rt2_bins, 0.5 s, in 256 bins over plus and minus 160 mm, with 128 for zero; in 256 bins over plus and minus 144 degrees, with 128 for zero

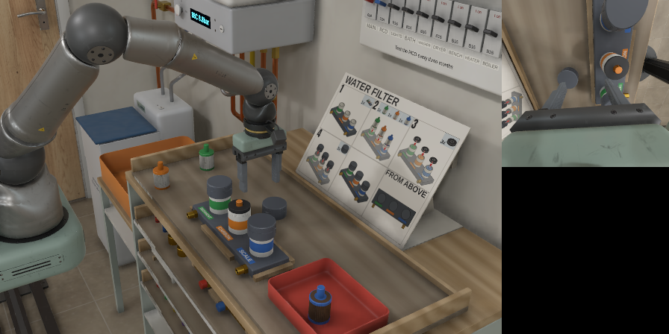R 511 -194 126, 1 -1 -100, -100 -1 -1, 74. Camera -64 -1145 752, 44 76 -47, 86 -50 0

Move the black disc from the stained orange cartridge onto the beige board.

0 82 112 130 128 128 128 110
